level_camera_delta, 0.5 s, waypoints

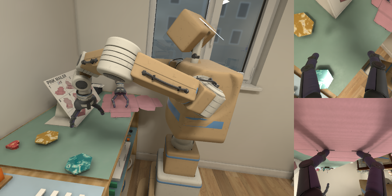R -164 503 1048, 13 77 -63, 98 0 19, 72, tips 0 -45 146, 0 44 146. L -251 380 624, -11 93 36, 76 -16 63, 126, tips 0 75 146, 0 -74 147. Base. Camera 530, 3 37 93, 100 -8 0

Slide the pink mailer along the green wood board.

R499505465500506501499t500501500i500499502 L500500500500500500500 B500500500
